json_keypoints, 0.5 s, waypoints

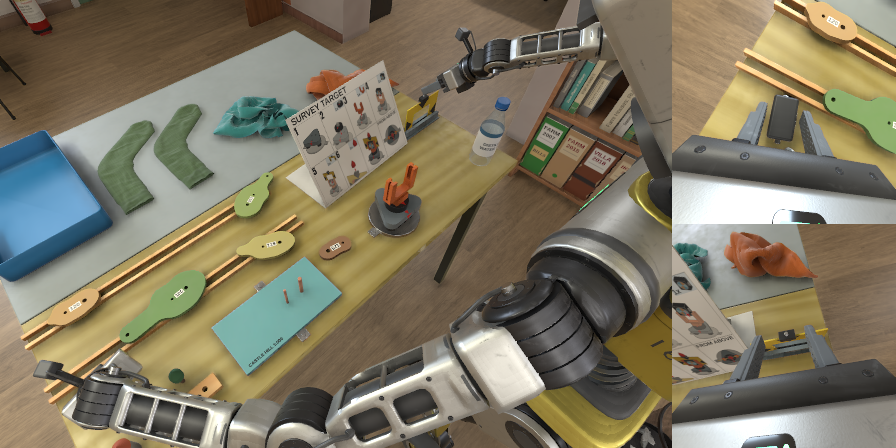R 637 -308 154, 70 6 -71, 9 -100 0, 55. L 471 708 47, 58 21 -79, 34 -94 0, 46. Base. Camera 70 479 774, 46 -36 -81, -61 -79 0
{"right": {"points": [552.7, -315.1, 239.1, 633.2, -270.3, 153.6, 640.1, -345.0, 153.8]}, "left": {"points": [401.9, 683.3, 142.1, 482.4, 677.5, 47.4, 459.8, 739.1, 47.1]}, "base": [0.0, 0.0, 0.000]}

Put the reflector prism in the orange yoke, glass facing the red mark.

{"right": {"points": [552.6, -315.2, 239.2, 633.1, -270.3, 153.7, 640.0, -345.0, 153.9]}, "left": {"points": [405.9, 684.7, 128.6, 486.3, 678.8, 34.0, 463.8, 740.4, 33.7]}}
